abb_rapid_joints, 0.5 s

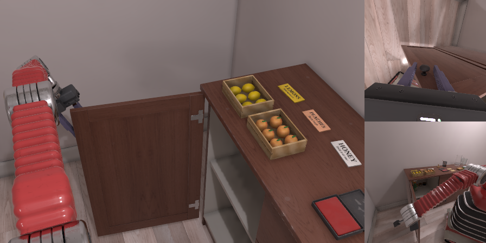R joints -46 81 35 155 -74 17, 617 452 225, 20 -39 -90, 57 -71 43, 56. Camera -203 -334 1190, 68 33 -65, 44 -90 0
MoveAbsJ [-45.8,80.5,35.4,154.7,-74.5,17.3], vmax, fine, tool0;
g_MoveTo 56.2;

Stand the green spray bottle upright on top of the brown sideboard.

MoveAbsJ [-49.5,73.5,38.5,151.2,-77.8,19.6], vmax, fine, tool0;
